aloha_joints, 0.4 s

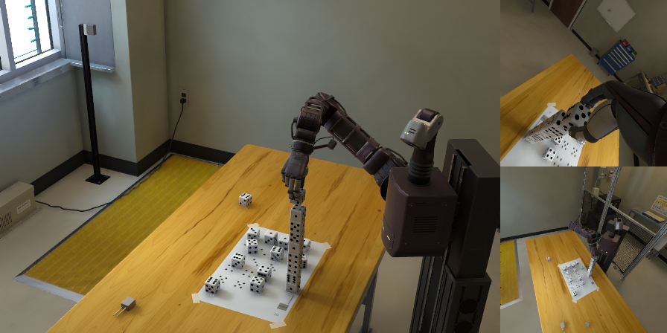R joints 126 41 -91 114 115 -64 15, 393 -13 347, 1 -1 -100, 46 89 -1, 33, tips 13 15 105, 20 60 105, 6 60 105, -9 35 47, -18 35 43. Torso joints 608. Base. Camera 661 1537 1261, -7 -88 -47, -100 7 2
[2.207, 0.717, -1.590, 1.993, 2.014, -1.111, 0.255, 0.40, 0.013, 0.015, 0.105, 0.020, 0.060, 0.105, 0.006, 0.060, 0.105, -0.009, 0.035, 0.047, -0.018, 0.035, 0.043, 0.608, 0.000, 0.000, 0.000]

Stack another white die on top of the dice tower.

[2.202, 0.722, -1.593, 2.030, 2.000, -1.093, 0.285, 0.22, 0.014, 0.031, 0.102, 0.019, 0.052, 0.104, 0.005, 0.052, 0.103, -0.009, 0.035, 0.047, -0.018, 0.034, 0.044, 0.608, 0.000, 0.000, 0.000]
